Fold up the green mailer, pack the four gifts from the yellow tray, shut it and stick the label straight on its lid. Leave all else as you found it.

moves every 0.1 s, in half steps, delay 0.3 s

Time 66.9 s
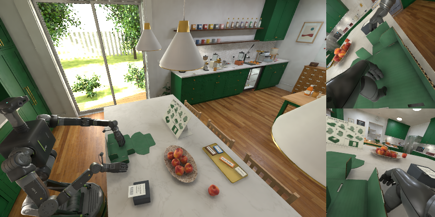C532 R408758429528585544595470497058t514513624i521586625m504586625r488586622l472588610e320739349 L385760493501600500439500579026t514475623i521434624m504432625r488430622l472428609e298714530

R497466520501498498500t502494500 Lt501499501
R493458525502494501500t504493500
R491454531502490501500t506493500
R489452539502488501500t508493500 Li500497501
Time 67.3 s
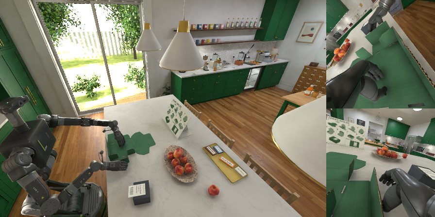C532 R407756432528585544595470497061t511510625i521586625m504586625r488586622l472588610e321740351 L385760493501600500439500580026t515475623i521435624m504433625r488430622l472428609e298714530

R485456548502486501500t510492500e526484511 Lt500500501
R481464555501486502500t512492500 Li500496501
R479472559501486502500t514492500
R479480561501486502500t515492500 Lm500498500
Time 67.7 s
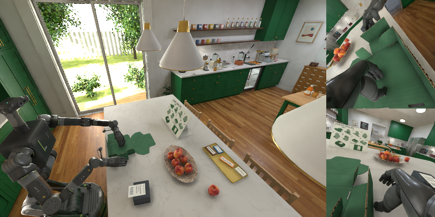C532 R407749435526585545595470501061t508510624i521586625m504586625r488586622l472588610e325737352 L385760493500600501439500580026t515475624i521435624m504433625r488430622l472428609e298714530

R479492561501488502500t516492500 Lt501500500
R482502557500490500500t513492500
R489510540t505492500 Lt501501500
Rt501493500
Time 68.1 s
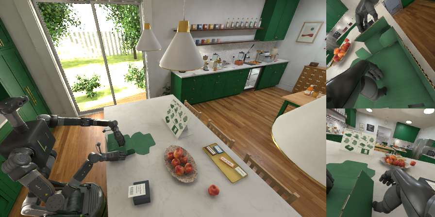C532 R403740444521585548595470510062t516509624i521586625m504586625r488586622l472588610e329734355 L385760493500600501439500580027t514475624i521434625m504432625r488430622l472428609e298714530

Rt499494500 Lt501499500i500498500
Rt498494501 Lt501496500i500499500m500501500
Rt496494501 Lt501493499i500501500
Rt494495501 Lt502490499i500502500m500502500
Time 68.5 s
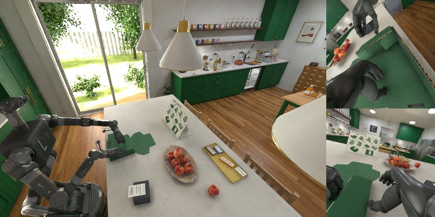C532 R401739449520585549595470513064t526507624i521586625m504586625r488586622l472588610e331735359 L385760493501600500439500580028t514476623i521434624m504431625r488430622l472428609e298714530

Rt493494500
Rt491495500
Rt489495499 Lt501493499i500502500
R507516498498492501500t491501499i500495500m500494500r500494500l500496500 L495516503t501495499i500500501m500498500r500499500l500499500
